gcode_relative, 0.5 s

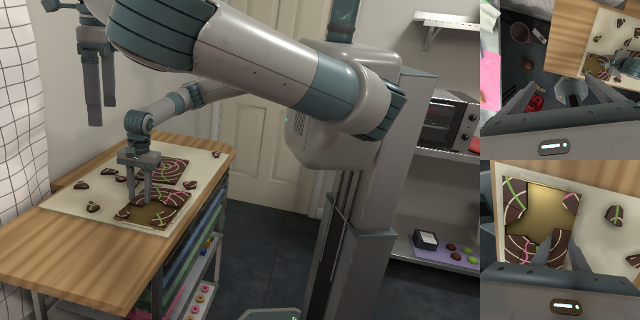R 553 -194 31, 1 0 -100, 95 -31 1, 43. L 586 105 413, 0 0 -100, 0 -100 0, 128. Base. Camera 421 842 634, -17 -90 -40, -99 14 10

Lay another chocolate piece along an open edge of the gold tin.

T1 G91 G1 X0.0 Y0.0 Z0.0 A0.1 B0.1 C-0.5 S61.8
